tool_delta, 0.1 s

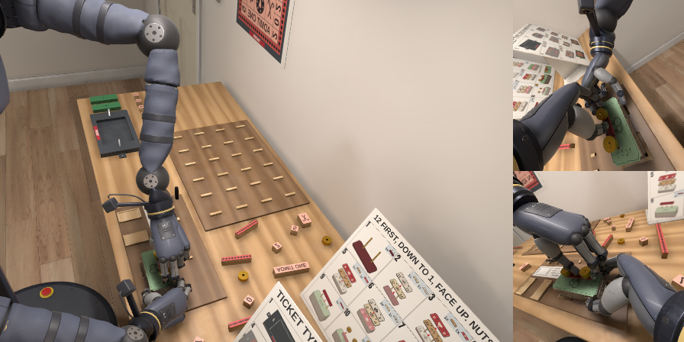R -142 844 563, -35 57 74, 91 0 42, 51, tips 15 11 124, 24 76 126, 6 77 126, -10 40 66, -21 39 60. L -139 809 588, -1 100 0, -47 0 88, 31, tips 15 -24 124, 24 -70 126, 7 -70 125, -10 -41 66, -21 -39 60. Base. Camera 882, 6 64 77, 100 -10 0

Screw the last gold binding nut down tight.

R500499500500500500482t502526496i499491498m500489497r500500497l501500497 L500500500500500500501t500500500i500500500m500500500r500500500l500500500 B500500500
